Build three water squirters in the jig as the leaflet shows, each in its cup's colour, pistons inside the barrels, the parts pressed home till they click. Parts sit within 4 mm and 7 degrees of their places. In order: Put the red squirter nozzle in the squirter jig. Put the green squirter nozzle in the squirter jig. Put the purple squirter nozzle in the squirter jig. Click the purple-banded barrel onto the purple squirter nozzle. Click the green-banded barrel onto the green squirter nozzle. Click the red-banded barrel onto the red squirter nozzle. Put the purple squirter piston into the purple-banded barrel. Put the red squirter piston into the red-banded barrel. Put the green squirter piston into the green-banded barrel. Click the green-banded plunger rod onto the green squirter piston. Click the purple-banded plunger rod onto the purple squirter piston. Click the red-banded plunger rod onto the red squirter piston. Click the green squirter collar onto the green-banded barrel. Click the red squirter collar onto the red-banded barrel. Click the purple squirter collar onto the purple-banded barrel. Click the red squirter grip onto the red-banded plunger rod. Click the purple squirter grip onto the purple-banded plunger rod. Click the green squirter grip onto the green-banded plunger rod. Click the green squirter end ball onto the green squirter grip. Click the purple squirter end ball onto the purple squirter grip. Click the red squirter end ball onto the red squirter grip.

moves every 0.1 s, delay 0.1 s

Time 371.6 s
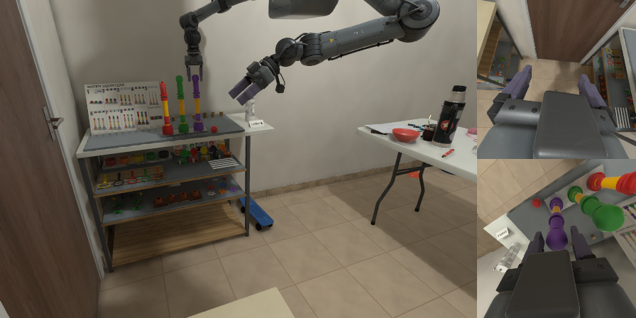C524 R441550629500600500400500495055e478450683 L497543465425562479473500596094e624487460

R500474500
R501468498500501500503
R504472489499503500500
R509483479498506500500
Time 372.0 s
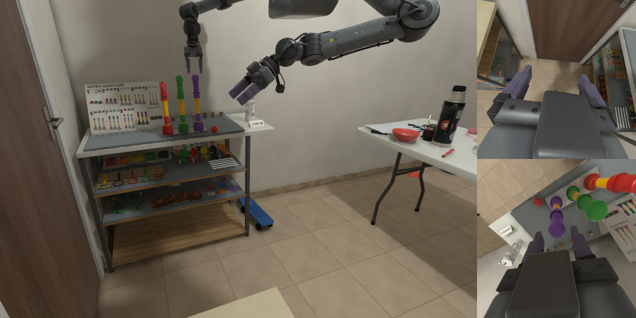C524 R442539628500600500400500497055e480446685 L496543465425562479474500596094e624487460

R518498471498512500500
R526511469497517500500
R532517483495519501500
R533519501495520501500e520504516
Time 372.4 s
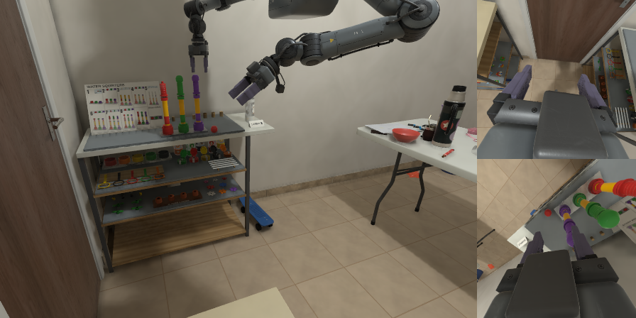C524 R451539616499600495401500517058e478448683 L497543465425562479473500596094e624487460

R528526512495521501500e525503519
R520535514495521502500
R513544513496522502500
R507549509496523503500
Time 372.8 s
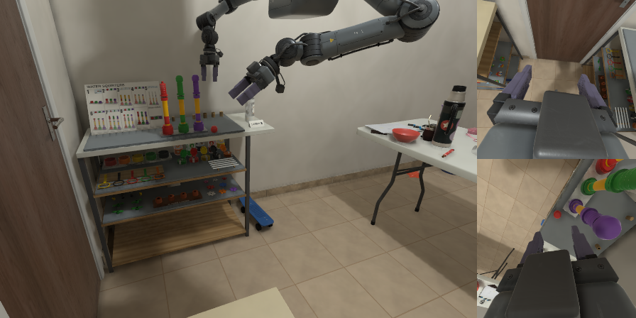C524 R462553621494599489412500548058e487450691 L497543465425562479474500596094e624487460

R503551506496523504500
R502552505496523504500
R500552503496524504500
R499552502496524505500e495525488
